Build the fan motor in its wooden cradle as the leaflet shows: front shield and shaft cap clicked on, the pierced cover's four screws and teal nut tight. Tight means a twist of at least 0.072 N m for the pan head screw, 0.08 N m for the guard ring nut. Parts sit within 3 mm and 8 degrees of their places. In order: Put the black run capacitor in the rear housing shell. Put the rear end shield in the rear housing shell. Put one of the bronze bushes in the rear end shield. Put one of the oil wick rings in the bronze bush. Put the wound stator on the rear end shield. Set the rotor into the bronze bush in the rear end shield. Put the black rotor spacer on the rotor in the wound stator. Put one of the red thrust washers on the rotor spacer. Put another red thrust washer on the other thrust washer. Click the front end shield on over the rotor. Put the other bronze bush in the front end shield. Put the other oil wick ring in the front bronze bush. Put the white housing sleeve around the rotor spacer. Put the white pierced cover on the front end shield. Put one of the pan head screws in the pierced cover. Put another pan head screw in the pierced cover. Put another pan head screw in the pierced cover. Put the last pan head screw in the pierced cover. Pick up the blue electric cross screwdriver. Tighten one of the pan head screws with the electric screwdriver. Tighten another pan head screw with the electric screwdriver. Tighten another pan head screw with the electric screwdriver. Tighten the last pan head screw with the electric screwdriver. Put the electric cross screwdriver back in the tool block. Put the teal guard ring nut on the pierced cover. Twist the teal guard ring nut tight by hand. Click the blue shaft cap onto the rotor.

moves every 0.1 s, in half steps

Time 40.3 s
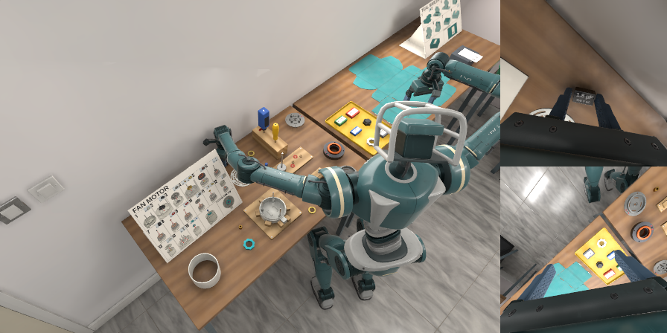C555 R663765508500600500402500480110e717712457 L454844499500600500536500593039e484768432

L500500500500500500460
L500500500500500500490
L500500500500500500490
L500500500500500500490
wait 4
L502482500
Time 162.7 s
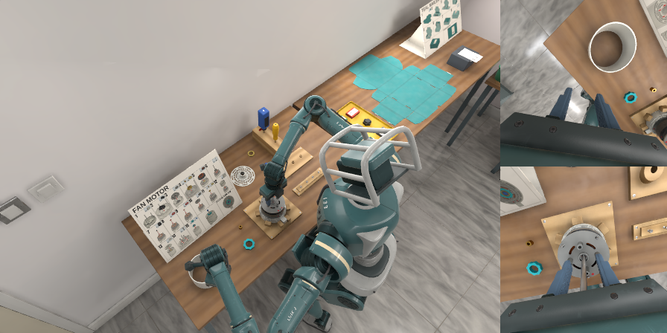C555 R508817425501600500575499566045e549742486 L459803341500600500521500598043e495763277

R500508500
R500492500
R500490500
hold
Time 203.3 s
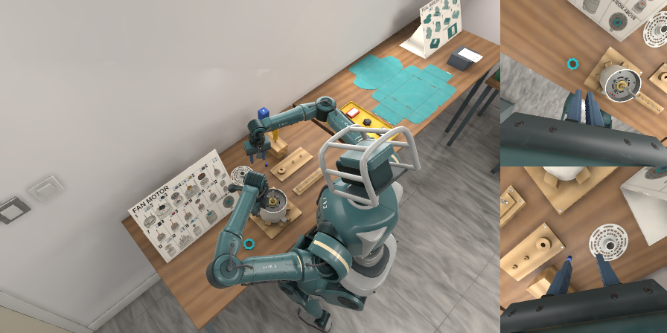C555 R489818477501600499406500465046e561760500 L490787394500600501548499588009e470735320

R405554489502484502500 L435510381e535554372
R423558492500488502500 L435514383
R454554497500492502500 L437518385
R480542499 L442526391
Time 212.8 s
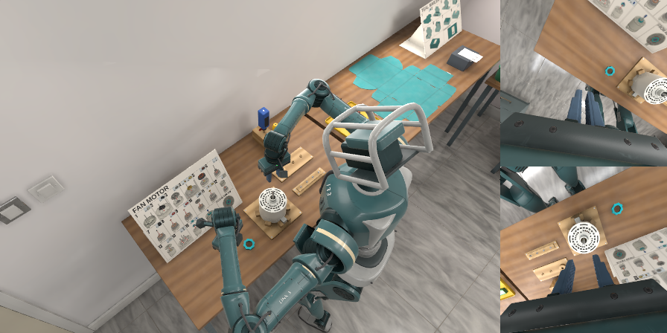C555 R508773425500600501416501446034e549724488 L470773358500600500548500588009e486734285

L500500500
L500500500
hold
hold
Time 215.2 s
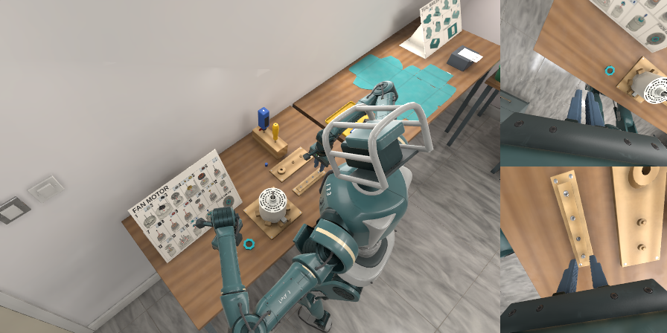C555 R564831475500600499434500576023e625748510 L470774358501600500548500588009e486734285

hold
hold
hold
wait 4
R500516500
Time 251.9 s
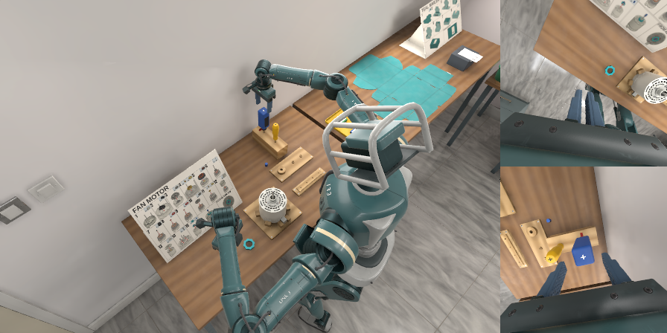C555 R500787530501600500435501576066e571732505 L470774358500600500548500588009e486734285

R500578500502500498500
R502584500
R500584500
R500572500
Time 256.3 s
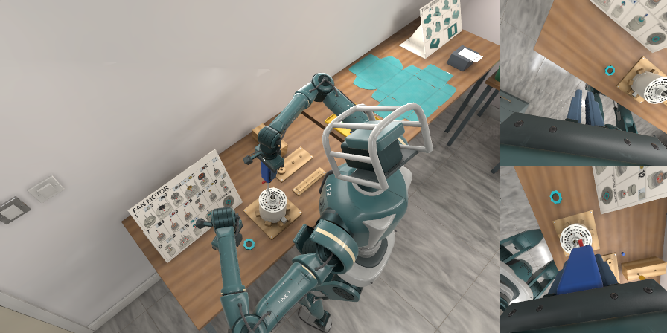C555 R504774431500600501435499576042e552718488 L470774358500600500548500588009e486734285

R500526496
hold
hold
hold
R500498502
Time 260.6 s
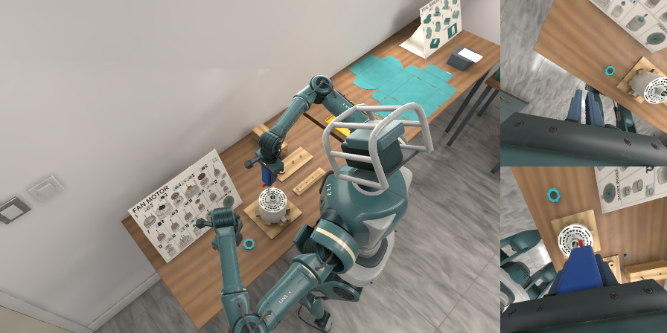C555 R504781431500600501435499576042e552721489 L470774358500600500548500588009e486734285

hold
R500508500
hold
R500508500
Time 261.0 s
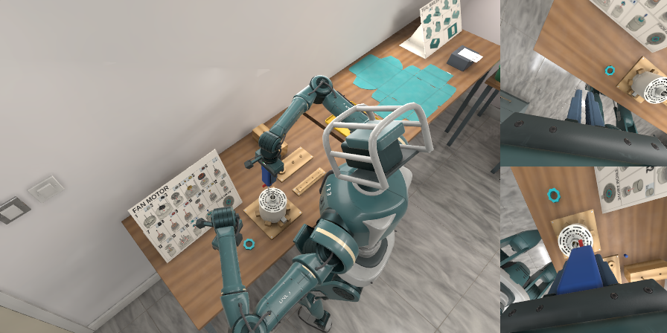C555 R504781431500600501435499576042e552721489 L470774358500600500548500588009e486734285

hold
hold
R500510500
hold
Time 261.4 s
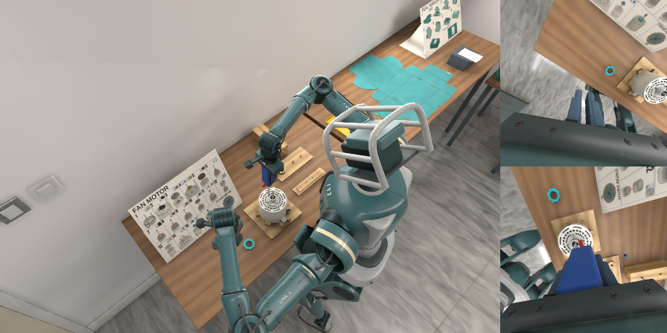C555 R504781431500600501435499576042e552721489 L470774358500600500548500588009e486734285

hold
R500508500
hold
R500508500
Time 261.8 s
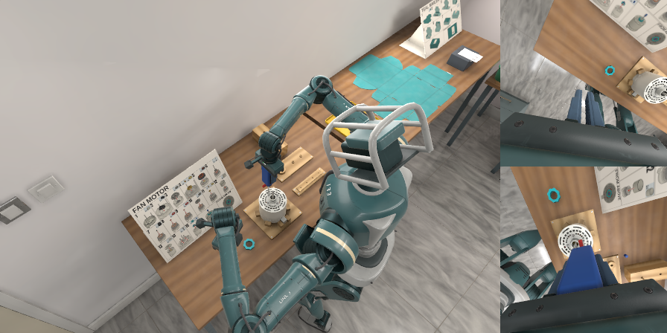C555 R504781431500600501435499576042e552721489 L470774358500600500548500588009e486734285

hold
R500510500
hold
hold
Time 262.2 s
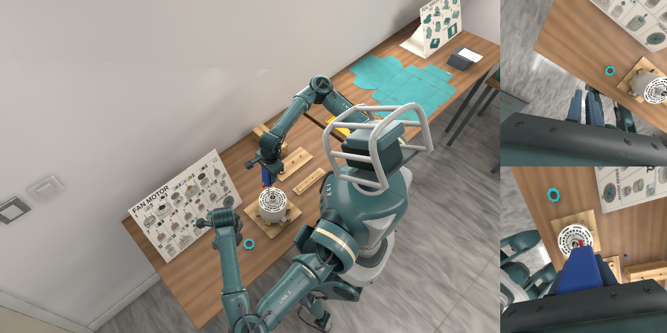C555 R504782431500600501435499576042e552721489 L470774358500600500548500588009e486734285

hold
hold
hold
hold
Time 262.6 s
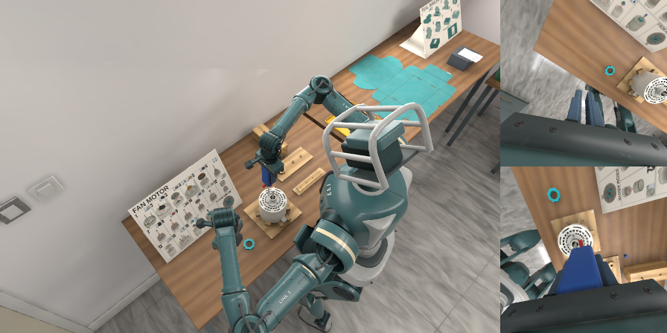C555 R504782431500600501435499576042e552721489 L470774358500600500548500588009e486734285

hold
hold
hold
hold
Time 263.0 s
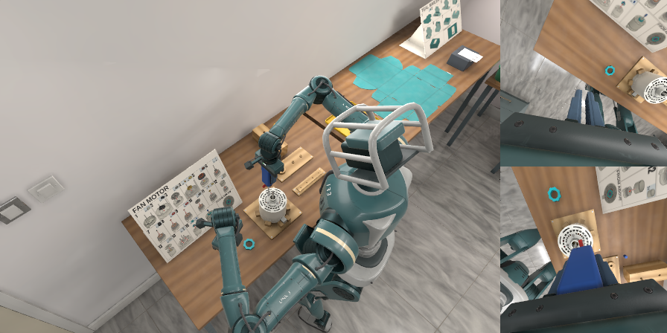C555 R504782431500600501433499575042e552721489 L470774358500600500548500588009e486734285

hold
hold
R500504500498488500500
R500500500498474500500
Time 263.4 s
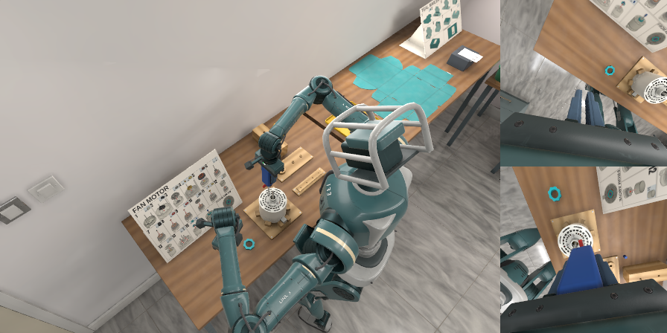C555 R504782431500600501431499573042e552722489 L470774358500600500548500588009e486734285

R500496500498478500500
R500494500
R500490500
R500488498
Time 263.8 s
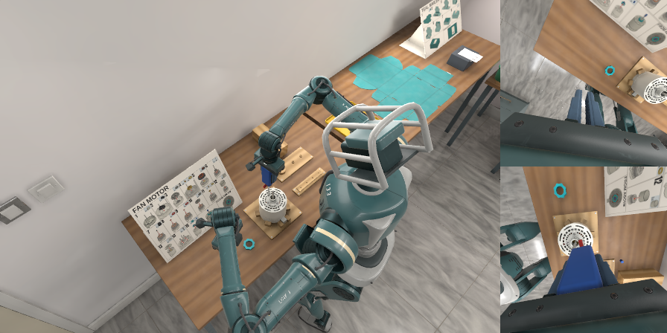C555 R504781431500600500424500566042e552722490 L470774358500600500548500588009e486734285

hold
hold
hold
R496488496500516500500
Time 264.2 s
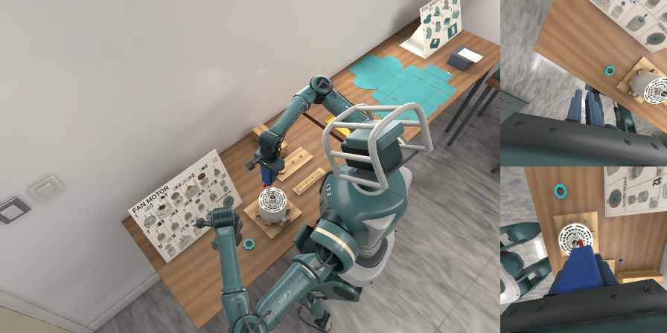C555 R504780431500600500425500566042e552722490 L470774358500600500548500588009e486734285

R489480491500530500500
R487484475500524500500
R490494461
R500498458
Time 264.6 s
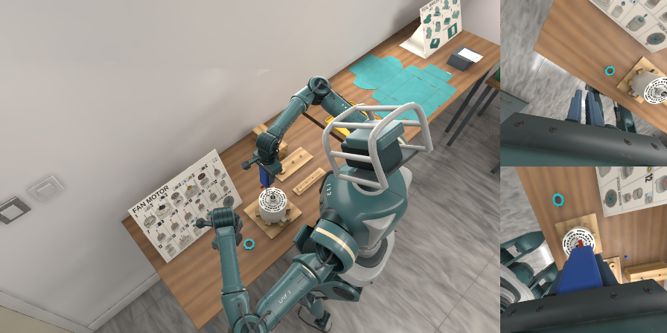C555 R502778427500600500435500576042e549720485 L470774358500600500548500588009e486734285

R510498465
R511498481
R504498494
hold
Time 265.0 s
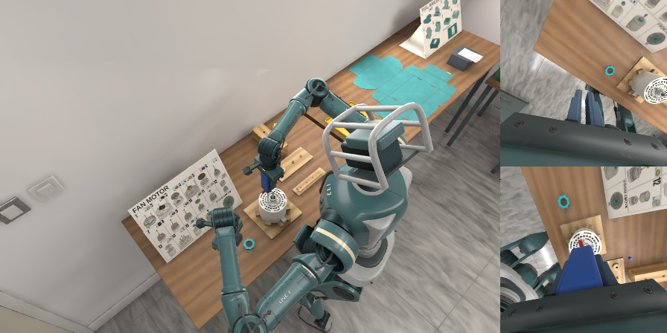C555 R503778421500600500435500576042e547719483 L470774358500600500548500588009e486734285

hold
hold
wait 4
R502504500
R502508500
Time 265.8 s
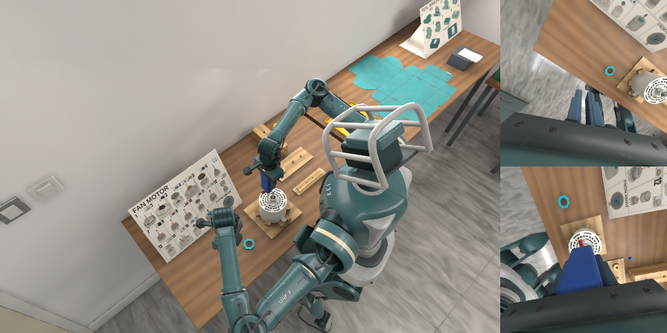C555 R503778421500600500435500576042e547719483 L470774358500600500548500588009e486734285

R500510500
R500510500
R500508500
R500506500
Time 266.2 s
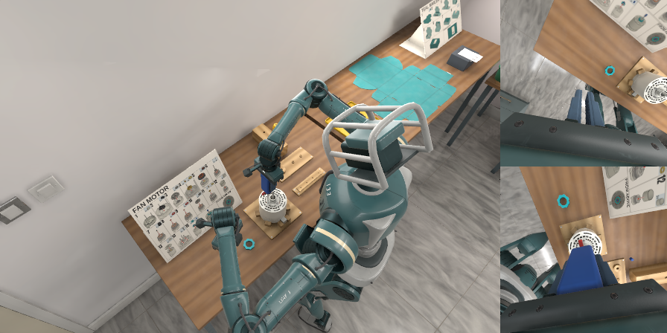C555 R503780421500600500435500576042e547721483 L470774358500600500548500588009e486734285

R500504500
R500504500500500500500
hold
hold
R500506500
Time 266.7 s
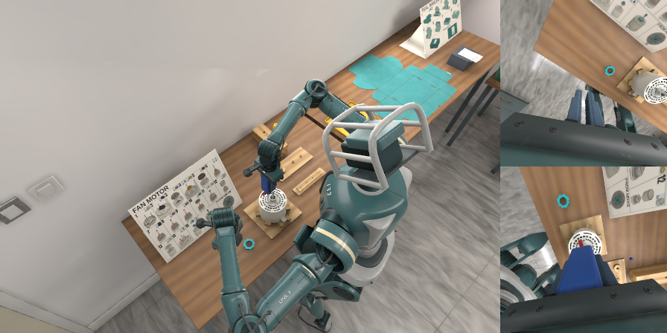C555 R503780421500600500435500576042e547721483 L470774358500600500548500588009e486734285

hold
R500508500
hold
hold
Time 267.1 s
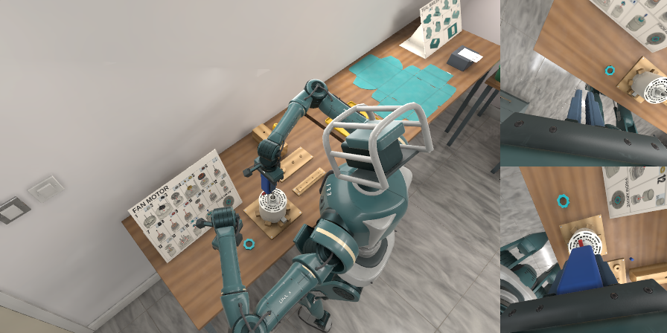C555 R503781421500600500435500576042e546721483 L470774358500600500548500588009e486734285

R500510500
hold
hold
R500508500
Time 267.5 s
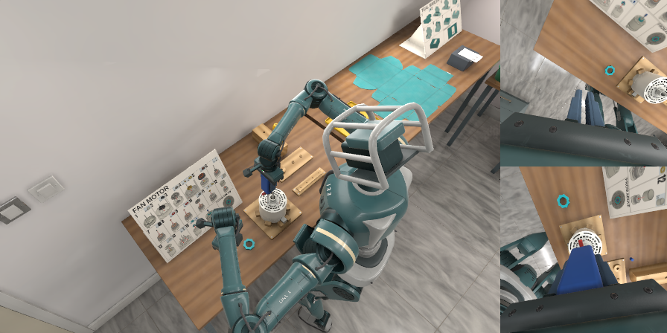C555 R503781421500600500435500576042e546721483 L470774358500600500548500588009e486734285

hold
hold
hold
R500510500
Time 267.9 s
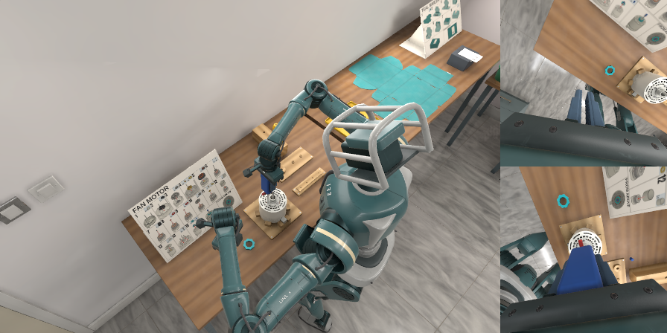C555 R503781421500600500435500576042e546721483 L470774358500600500548500588009e486734285

hold
hold
R500508500
hold
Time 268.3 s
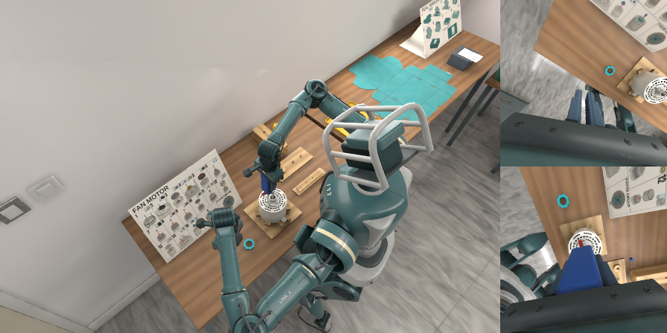C555 R503781421500600500435500576042e546721483 L470774358500600500548500588009e486734285

hold
R500508500
R500510500
hold
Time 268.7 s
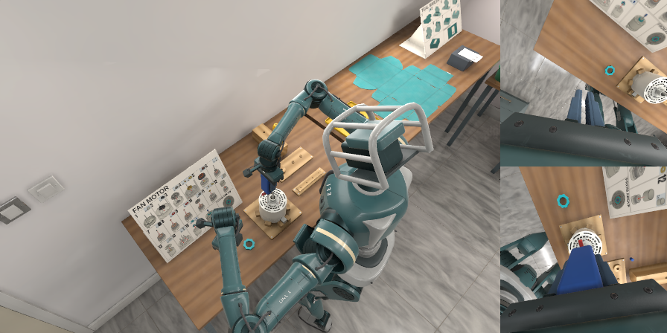C555 R503781421500600500435500576042e546721483 L470774358500600500548500588009e486734285

hold
hold
hold
hold
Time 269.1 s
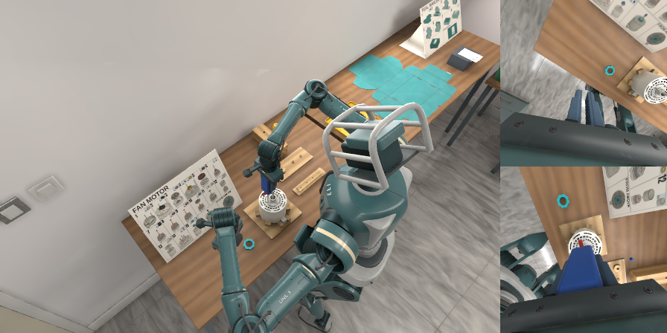C555 R503781421500600500435500576042e546721483 L470774358500600500548500588009e486734285

hold
hold
hold
hold
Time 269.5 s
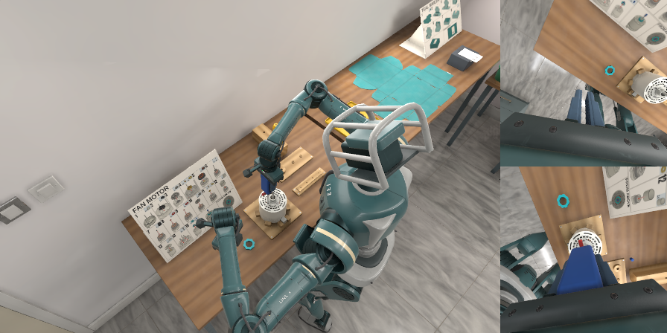C555 R503781421500600500435500576042e546721483 L470774358500600500548500588009e486734285

hold
hold
hold
R500510500
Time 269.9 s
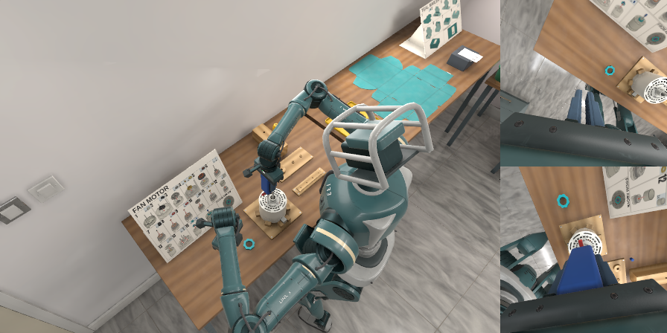C555 R503781421500600500435500576042e546721483 L470774358500600500548500588009e486734285

hold
hold
hold
hold
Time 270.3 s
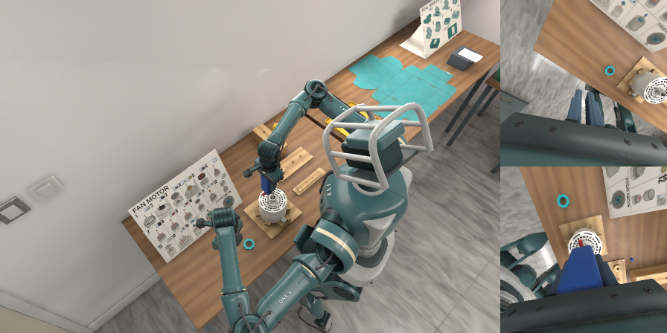C555 R503781421500600500435500576042e546721483 L470774358500600500548500588009e486734285

hold
hold
hold
hold
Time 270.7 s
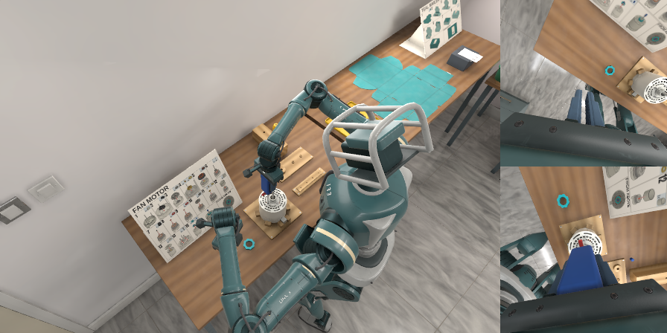C555 R503781421500600500435500576042e546721483 L470774358500600500548500588009e486734285

hold
hold
hold
R500508500
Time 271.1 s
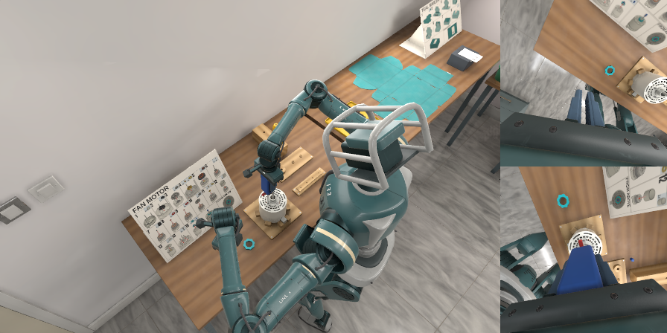C555 R503782421500600500435500576042e546721483 L470774358500600500548500588009e486734285

hold
R500510500
hold
hold
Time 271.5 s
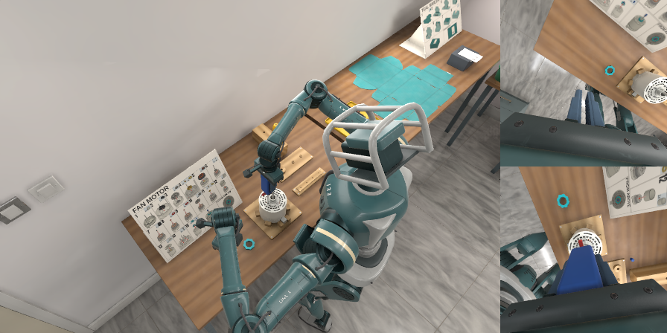C555 R503782421500600500435500576042e546721483 L470774358500600500548500588009e486734285

hold
hold
hold
hold
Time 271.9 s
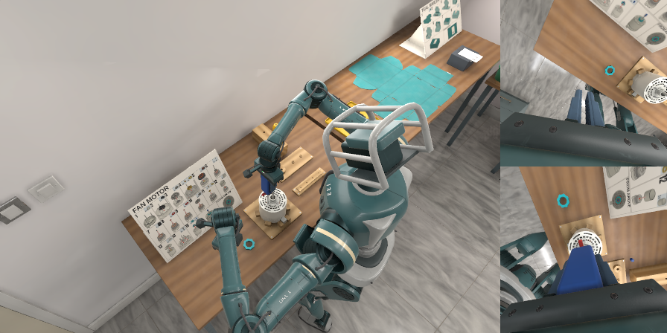C555 R503782421500600500434500576042e546721483 L470774358500600500548500588009e486734285

hold
hold
hold
hold
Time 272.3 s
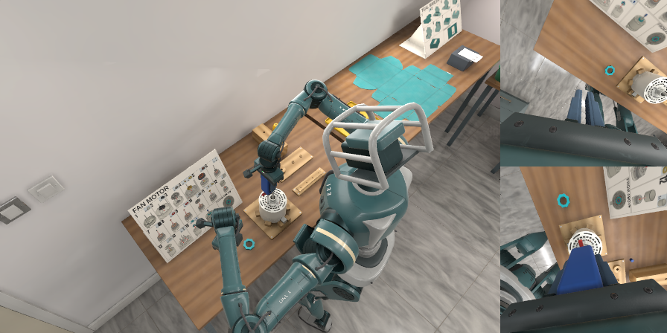C555 R503782421500600500434500575042e546721483 L470774358500600500548500588009e486734285

hold
hold
R500510502
hold
hold
